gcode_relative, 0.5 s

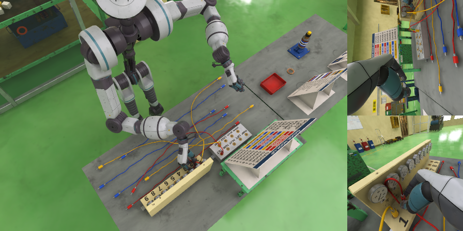R 718 -84 77, 55 26 -79, 34 -94 -7, 3, tips 22 42 153, 24 76 155, 9 54 86. L 541 470 224, 59 53 -60, -70 71 -7, 14, tips 21 -34 153, 23 -82 154, 9 -54 93. Base. Camera 1021 -468 1580, -38 30 -88, 62 78 0

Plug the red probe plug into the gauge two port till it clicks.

T1 G91 G1 X1.9 Y0.0 Z20.8 A0.0 B0.0 C0.0 S1.9
T1 M100 (thumb) -0.5 3.7 -0.2
T1 M100 (index) 0.1 -2.5 -0.1
T1 M100 (middle) 0.0 -0.2 3.9
T2 G91 G1 X0.0 Y0.0 Z0.0 A0.0 B0.0 C0.0 S14.0
